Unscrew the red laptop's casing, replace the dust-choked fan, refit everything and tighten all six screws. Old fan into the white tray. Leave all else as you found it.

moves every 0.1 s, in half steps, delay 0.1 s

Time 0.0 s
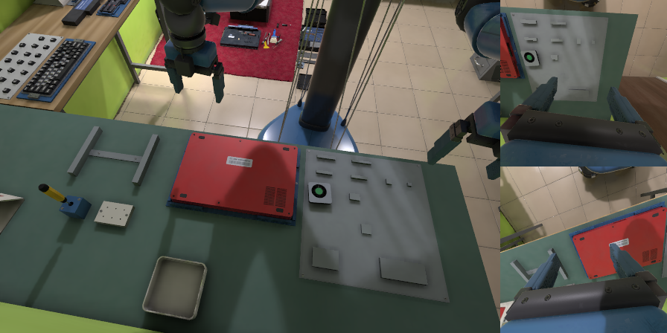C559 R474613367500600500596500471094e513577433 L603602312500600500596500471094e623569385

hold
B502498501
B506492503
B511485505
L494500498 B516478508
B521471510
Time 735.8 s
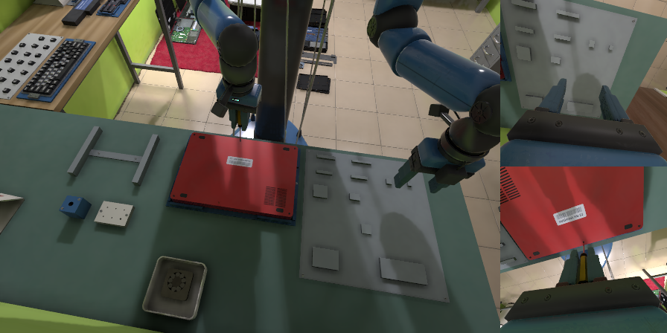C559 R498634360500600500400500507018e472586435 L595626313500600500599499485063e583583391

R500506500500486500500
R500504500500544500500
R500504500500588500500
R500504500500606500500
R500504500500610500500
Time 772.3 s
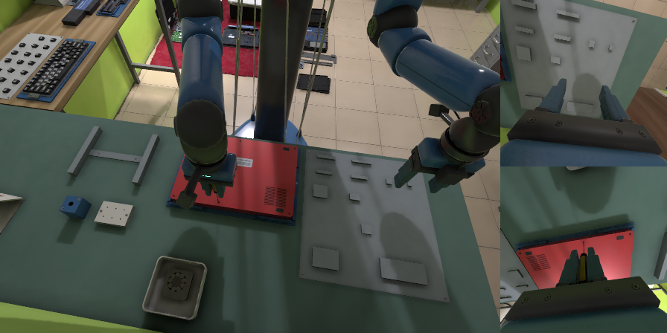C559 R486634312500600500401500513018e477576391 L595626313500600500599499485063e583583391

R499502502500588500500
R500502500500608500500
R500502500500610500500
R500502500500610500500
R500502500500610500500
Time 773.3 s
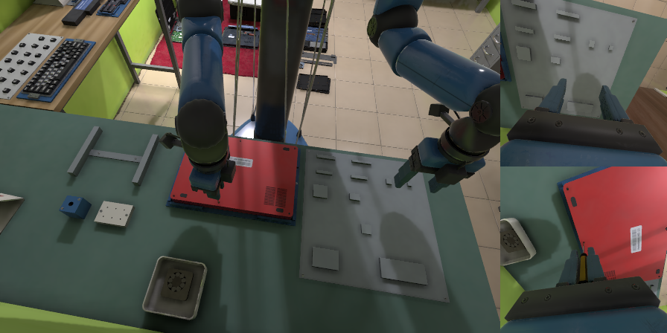C559 R486634312500600500544500590018e478577392 L595626313500600500599500485063e583583391

R500502500500608500500
R500502500500610500500
R500502500500610500500
R500502500498610499500
R500502500498610499500
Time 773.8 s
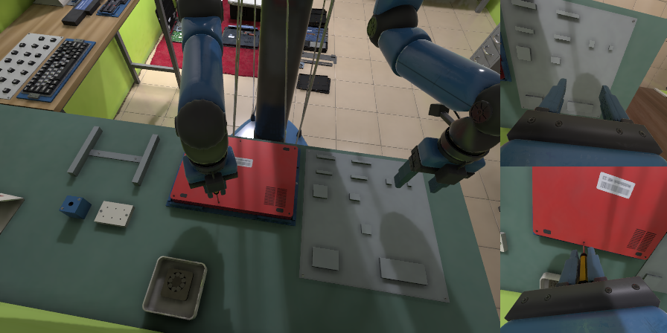C559 R486635312500600500598500518018e478577392 L595626313500600500599500485063e583583391

R500502500500610500500
R500502500500610500500
R500502500500608500500
R500504500500608500500
R498502499500610500500
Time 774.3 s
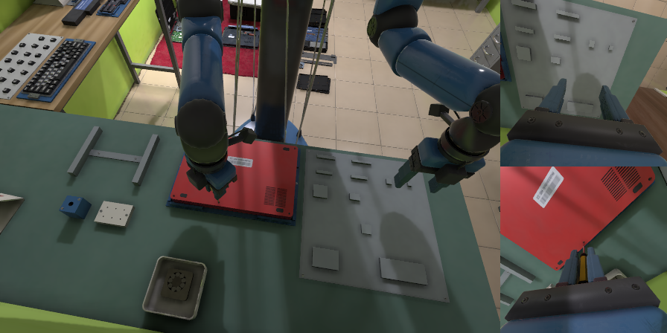C559 R486635312500600500557500418018e478577392 L595626313500600500599500485063e583583391

R498502499500610500500
R500504500500608500500
R500502500499608502500
R500502500499610502500
R500504500500610500500
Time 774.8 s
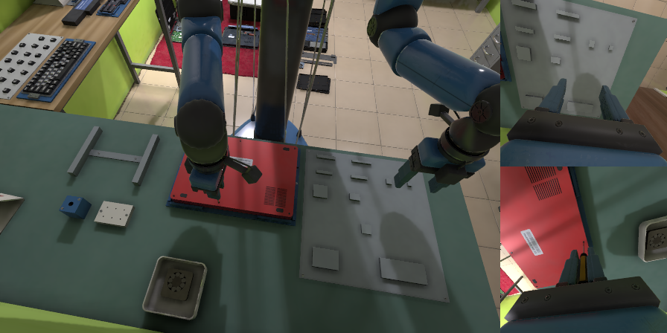C559 R486635312500600500457500409018e478577392 L595626313500600500599499485063e583583391

R500504500500610500500
R500502500500602500500
R498502499500562500500
R498502499500522500500
hold
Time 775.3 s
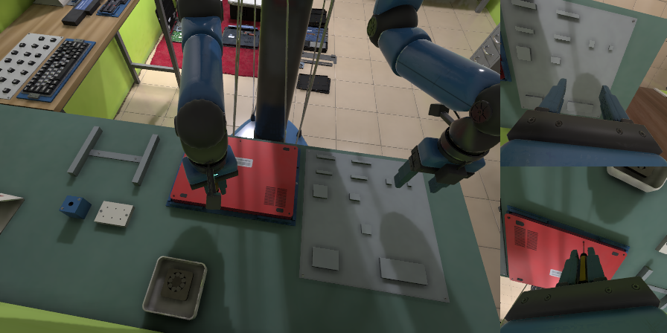C559 R486635312500600500405501468018e477577392 L595626313500600500599500485063e583583391

hold
R500498500
R500494500499490502500
R501494498500452500500
R500496500500412500500
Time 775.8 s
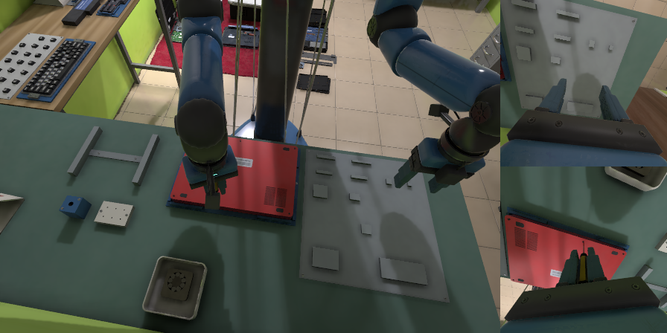C559 R486634312500600500411500454018e478577392 L595626313500600500599499485063e583583391

R500498500500394500500
R502500501500392500500
R500500500500392500500
R500500500501390498500
R500498500501390498500
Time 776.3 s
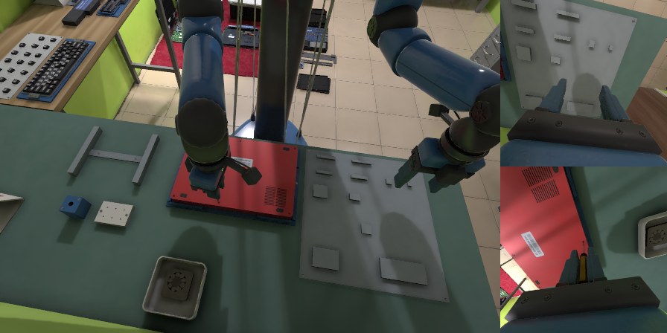C559 R486634312500600500493500400018e478577392 L595626313500600500599499485063e583583391

R500498500500390500500
R499500502500392500500
R499500502500392500500
R500498500500390500500
R500498500500390500500
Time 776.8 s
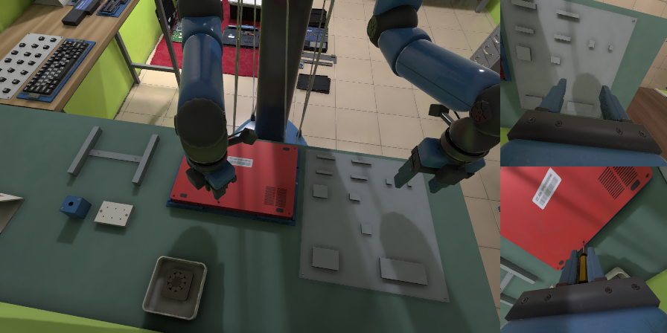C559 R486634312500600500583500444018e478577392 L595626313500600500599499485063e583583391

R500500500500392500500
R500500500500392500500
R500500500500390500500
R500498500500390500500
R500498500500392500500
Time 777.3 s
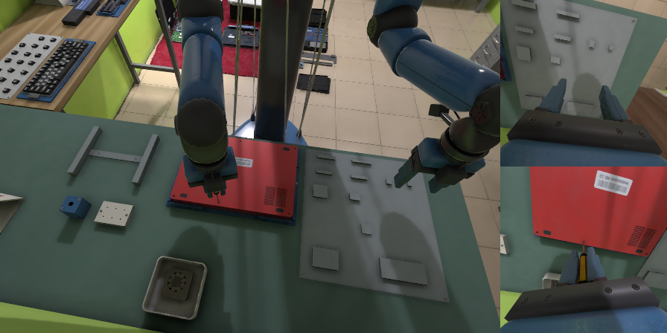C559 R486634312500600500590500544018e478577392 L595626313500600500599499485063e583583391

R500498500500392500500
R499500502500390500500
R499500502500390500500
R500500500500392500500
R500500500500392500500
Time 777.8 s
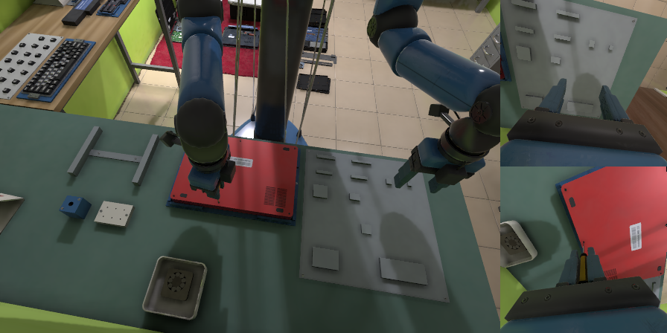C559 R486634312500600500508500600018e478577392 L595626313500600500599499485063e583583391

R500498500500390500500
R500498500500390500500
R500500500500390500500
R500500500500392500500
R500500500500392500500
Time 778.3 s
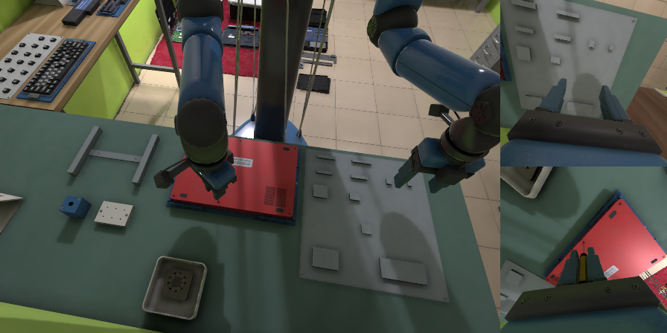C559 R486634312500600500424500565018e478577392 L595626313500600500599499485063e583583391

R500502500500398500500
R500504500501436498500
R499506502501486498500
R499504502500544500500
R501502503499588502500
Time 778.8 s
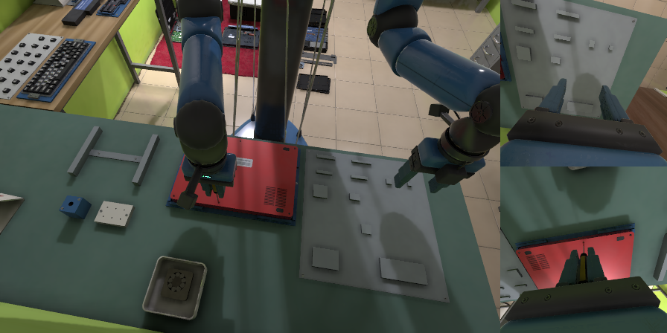C559 R486635312500600500402500518018e477576391 L595626313500600500599499485063e583583391

R502502501500606500500
R500504500500610500500
R500504500500610500500
R500502500500610500500
R500502500500610500500
